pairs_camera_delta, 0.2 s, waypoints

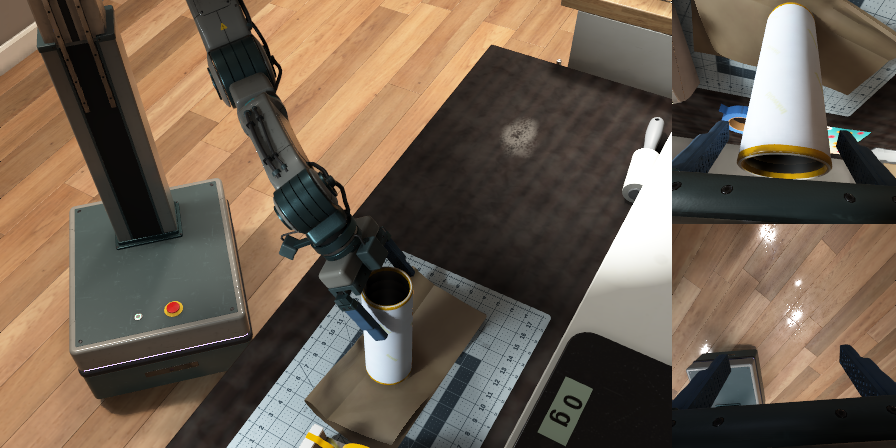R -849 171 1090, 6 66 75, -97 20 -10, 110. L 81 111 1172, 58 68 44, 38 -71 59, 108. Camera 1141, -6 -66 -75

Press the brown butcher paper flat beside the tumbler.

R: position x=+0 y=+0 z=+0 rotation rx=-0.1 ry=+0.0 rz=+0.0 | L: position x=-54 y=-67 z=-30
